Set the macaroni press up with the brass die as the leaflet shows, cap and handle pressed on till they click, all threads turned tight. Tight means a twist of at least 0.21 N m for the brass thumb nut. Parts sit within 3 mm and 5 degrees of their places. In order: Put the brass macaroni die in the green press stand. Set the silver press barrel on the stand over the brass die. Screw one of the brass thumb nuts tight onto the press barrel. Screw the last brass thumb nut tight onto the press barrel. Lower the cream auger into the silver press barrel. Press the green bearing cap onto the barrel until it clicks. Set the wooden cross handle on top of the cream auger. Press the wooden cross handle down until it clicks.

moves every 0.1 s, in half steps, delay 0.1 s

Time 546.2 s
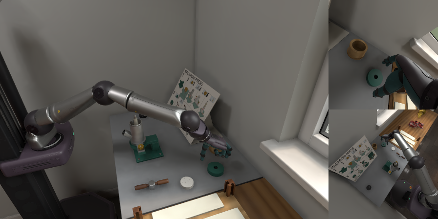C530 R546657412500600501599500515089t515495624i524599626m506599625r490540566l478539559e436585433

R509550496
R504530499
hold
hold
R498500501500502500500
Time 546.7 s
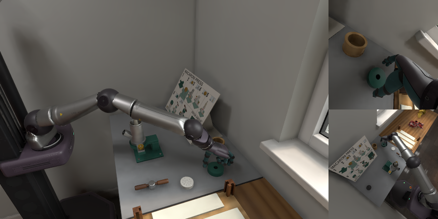C530 R548665411500600500599500512089t515495624i524599626m506599625r490540566l478539559e439593431

hold
hold
hold
R496506501
R496512501
R496522501
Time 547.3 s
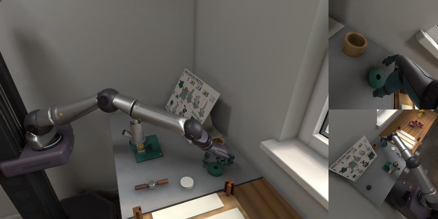C530 R548665411500600500599500511089t515495624i524599626m506599625r490540566l478539559e439593432

R496526499t500505500i500496500m500495500
R498528500
R498526500i500496500
R498518501t500505500m500497500
Rt500501500m500499500
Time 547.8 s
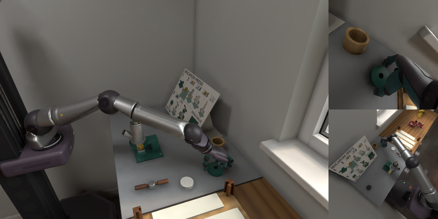C530 R548670411500600500599500511080t515500624i524595626m506594625r490540566l478539559e440595431

Rt500499500
Rt500506500i500495500m500494500
R498500500t500512500i500489500m500488500
Ri500489500m500488500
Rt500499500i500490500m501500500
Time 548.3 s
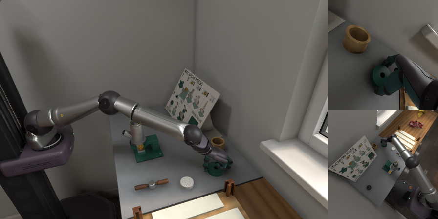C530 R548672411500600500599500511068t515505624i524589626m506588625r490540566l478539559e440595431

Rt501513500i499497500m500495499r500500499l501500499
Rt502529497i499492500m500489498r500500497l501500498
Rt503541493i498487499m499483497l501500497
Rt502538493i499484499r500500497
Rt502538492i499481498m500480496r500500497l501500497
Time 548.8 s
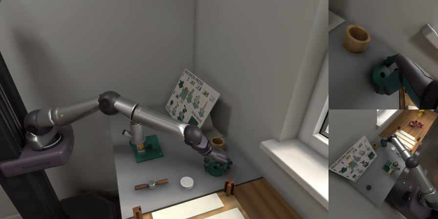C530 R548672411500600500599500511064t515507624i524587626m506587625r490540564l479539557e440596431

Rr500500497
Rr500500497l500501498
Rr500500497l500500498
hold
R498494501r500501498l500501498
R496476501500498500500
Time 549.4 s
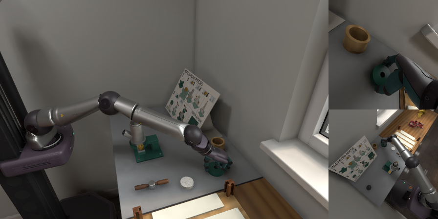C530 R548672411500600500599500511064t515508624i524587625m506587625r491540558l479539553e440596431

R493454502500496500500
R484428504500492500500r499501499l500501499e488460507
R473408510500486500500
R457394516500482500500
R438388524500478500500r500501499
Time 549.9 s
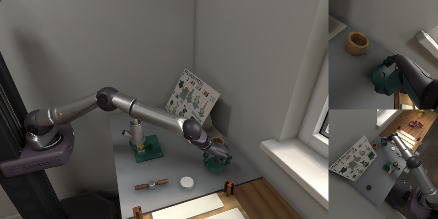C530 R545661412500600500599500516064t515508624i524587625m506587625r490541557l478541551e437586433

R421388530500476500500
R409394535500474500500
R400400537500474500500
R395408542500474500500
R389414543500476500500e412400522
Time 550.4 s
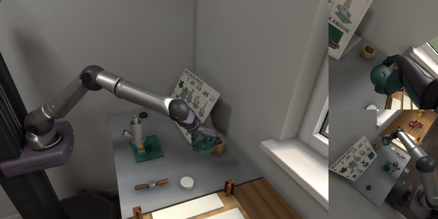C530 R530640418500600500595500532064t515508624i524587625m506587625r490542556l478541551e423563436

R384420544501476502500e408408521
R382424545501474502500e405416520
R380428545500474502500
R377432546500474502500
R376438546500474502500
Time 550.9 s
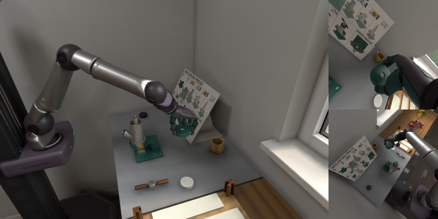C530 R508625427501600500588499547064t515508624i524587625m506587625r490542556l478541551e403545439

R375442548501474502500
R373446547500474502500
R373450547500476500500
R373456547500476500500
R380464545500478502500
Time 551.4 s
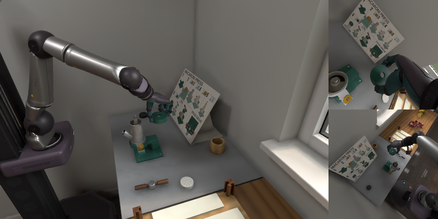C530 R483614436501600500579500562064t515508624i524587625m506587625r490542556l478541551e380535440

R389474541500478502500
R403486536500482502500
R419498529501486502500
R439514520501490502500
R460526513
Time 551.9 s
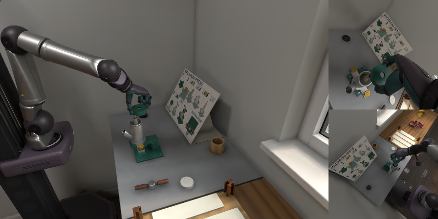C530 R465610443500600500571500571064t515508624i524587625m506587625r490542556l478541551e365532438

R478524507500496500500
R489514503500498500500
hold
hold
hold
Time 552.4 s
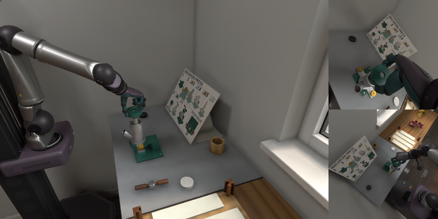C530 R460614445500600500569500573064t515508624i524587625m506587625r490542556l478541551e362531438

R500504498
R500508498
R500518498
R500526500
R500536500
R498542500
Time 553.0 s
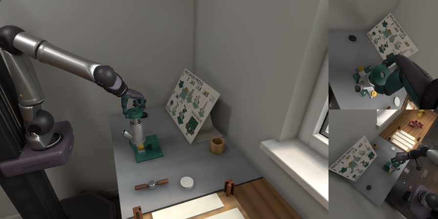C530 R460616445500600500569500573064t515508624i524587625m506587625r490542556l478541551e364532438

R499546498
R499546498
R499542498
R498536500
R498528500
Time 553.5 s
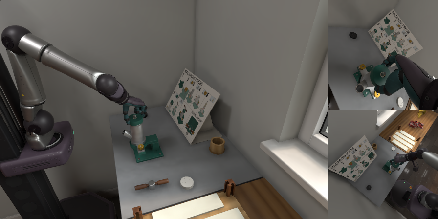C530 R460626445500600500569500573064t515508624i524587625m506587625r490542556l478541551e369532439

R498522500
R498516500
R498514500
R498516500
R499518498
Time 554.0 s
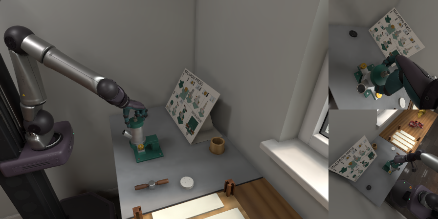C530 R460629445500600500569500573064t515507624i524586625m506586625r490542556l478541551e370532439

hold
R498516500
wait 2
R498502500
R498492500
R498490500
hold
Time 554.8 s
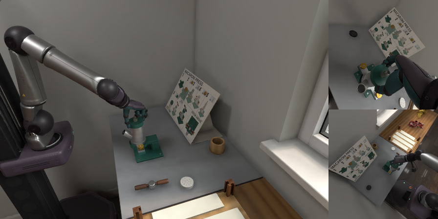C530 R460629445500600500569500573064t515507624i524586625m506586625r490542556l478541551e370532439

hold
hold
R498498500
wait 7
Rt502537494i498483499m500482497r500501500
Rt501518499i499492500m500491499
Rt500499500i500501500m500500501r500499500
Rt500498500i500502500m500502500r500499500
Rt500496500i500504500m500504500
Rt500491500i500509500m500509500r500499502l500499501
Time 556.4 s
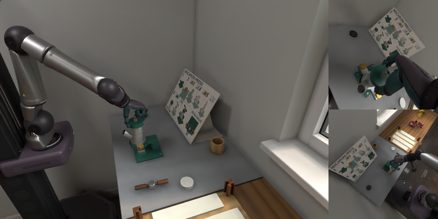C530 R460628446500600500569500573069t515504624i524588625m506588625r490541556l478541551e369532439

Rt500494500i500506500m500508500r500499504l500499503
Rt500498500i500502500m500502500l501497504
Rt500502500r500500506l501499505
Rt500503500r500500505
Rt500499500i500502500m500502500r500500504l500500502
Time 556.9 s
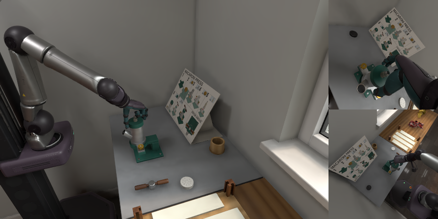C530 R460628446500600500569500573080t515499624i524594626m506594625r490540561l479539555e369532439

R499484498t500497500i500503500m500504500l500500502
R499460498500498500500t500499500i499500500m500499500r500500502l500500502
R504436484500490500500t500512500i500489500m500488500l500500502
R509422465500478500500m500488500
R517436438500466500500t500512500i500489500m500488500
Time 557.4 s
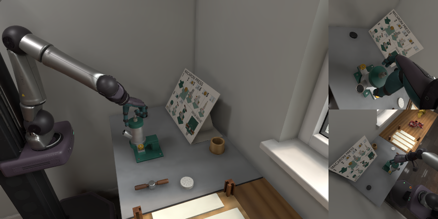C530 R460622445500600500567500575070t515504625i524589626m506588626r490540566l479539559e368532438

R525466415500458500500t500511500i500489500m500490500
R533500401500454500500t500504500i500495500m500495500
R534526395500452500500t500503500i500495500m500495500
R534544397500450500500t500503500i500497500
R531554398500450500500m500497499
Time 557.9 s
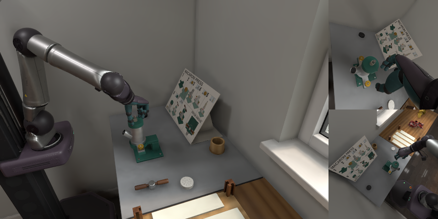C530 R466618428500600500543500590048t515515624i524578626m506577626r490540566l479539559e385536435

R530562402500450500500t501518497i499490498m500491497r500500498l500500498
R529568406500450500500t500501500i500500499m501500500r499500500l501500500
R526574412500450500500i500502500m500502501
R525578415500450500500r500500501l500500501
R524582419500450500500
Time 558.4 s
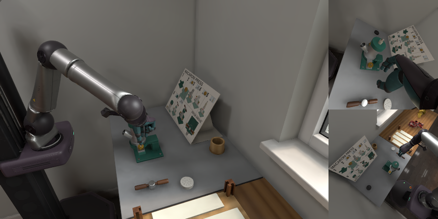C530 R472630411500600500513500599037t515521624i524574625m507574625r490540566l479539559e403546426

R523586423500450500500m500501500e585588447
R521590431500452500500e578590451
R519592441500454500500e570590458
R514588452500458500500e559582463
R511582466500464500500e548572473
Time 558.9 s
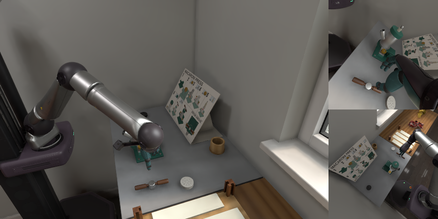C530 R477649395500600500476500597043t515518624i524576625m506576625r490540566l478539559e421565414

R506572477500472500500
R503562486500482498500
R499546494498488500500
hold
hold
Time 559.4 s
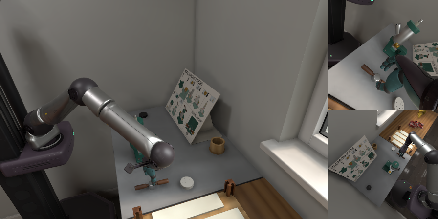C530 R478661391500600501462499592043t515518624i524576625m506576625r490540566l478539559e426573411

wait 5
R498498501
hold
hold
R498506501
R498514501
R498522501
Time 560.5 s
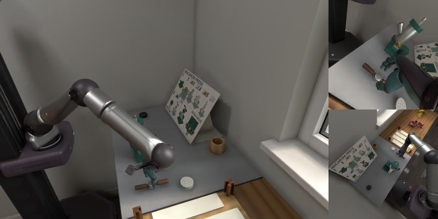C530 R478663391500600500460500592043t515518624i524576625m506576625r490540566l478539559e426574412

R498528501t500504500i500496500m500496500
R498532501500500498500t500506500i500498500m500498500r500500499
R498534501t500504500i500497500m500497500r499500500
R498524500t500506499i500497500m500497499r500500499
Rt500499500i500499500m500499500r500500501
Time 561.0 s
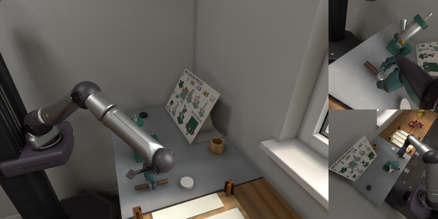C530 R478668391500600500460500592036t515522625i524573625m506573625r490540566l478539559e428576411

Rt500499500
R498500501t500504500i500494500m500495500
Rt500511500i500488500m500488500
Rt500511500i500488500m500488500
Rt500501500i500500499m500501500r500500499
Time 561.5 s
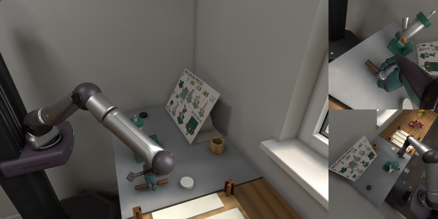C530 R478670391500600500460500592025t515527624i524566626m506567625r490540567l478539559e428577410

Rt501506497i499499498m500500498r500500498l501500499
Rt501513495i499497498m500497497r500500497l501500497
Rt502516495i499493498m500494497r500500497
Rt501514496m500493497r500500497l501500497
Ri499491498m500492497r500500497l501501497
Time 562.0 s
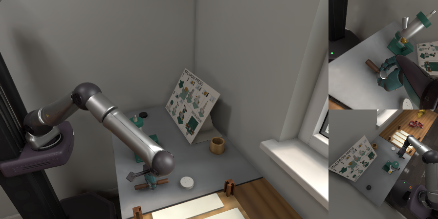C530 R478670391500600500460500592021t515530623i524565625m506566625r490540564l479539557e428577410

Rr500500497
Rt501514496r500500497l500500498
Rr500500497l500500498
hold
R498494500500502500500
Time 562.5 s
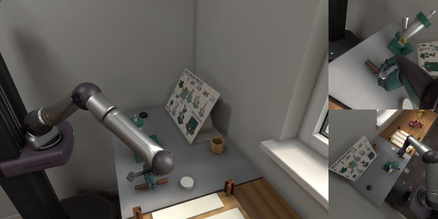C530 R478670391500600500460500592020t515530624i524564625m507566624r490540559l479540553e428577410

R498476501500506500500r500501498l500501499
R497454503500512500500
R496430509500522498500
R492416515500532498500r499501499l500501499e467440519
R490408522500542500500
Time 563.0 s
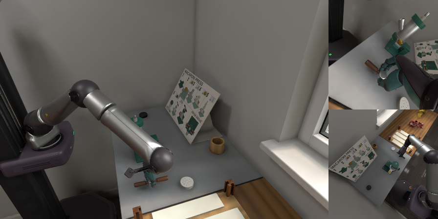C530 R478665392500600500466500594020t515530624i524564625m507566625r490541557l479541552e426574411

R489406528500546500500
R487406538502550500500r500502499
R484408541502550500500
R480412547502550500500
R479414552500550500500
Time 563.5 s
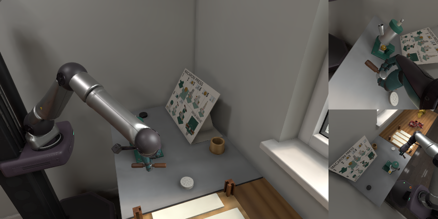C530 R476647397500600500496500600020t515530624i524564625m507566625r490543556l478542551e416559417

R478418556500550500500
R477420560500550500500
R476424562500550500500
R476426566500550500500
R475430568500550498500
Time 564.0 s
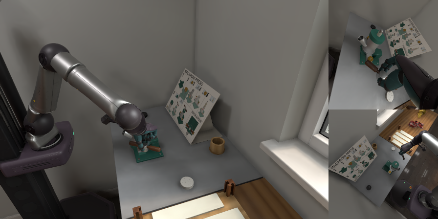C530 R472631408500600500530500596020t515530624i524564625m507566624r490543556l478541551e401545426

R472432571502550499500
R472436573502550499500
R471438575500550500500
R471442577500550500500
R470444579500550500500
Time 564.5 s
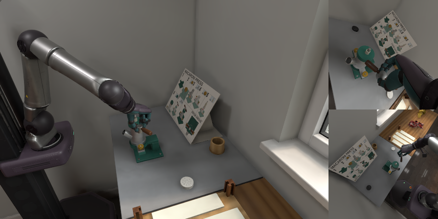C530 R467617424500600500563500578020t515530624i524564625m507566624r490543556l478541551e376534436

R470450579500550498500
R470456581500548498500
R472468580500544498500
R474482574500538500500
R480504555502526500500
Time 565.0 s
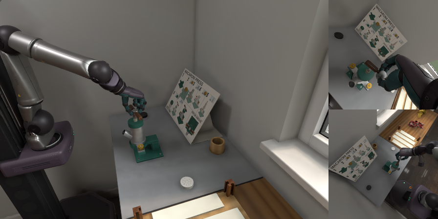C530 R462609440500600499584500554020t515530624i524564625m507566624r490543556l478541551e356531437

R487522536502516500500
R494524517
R497516505500504500500
hold
hold
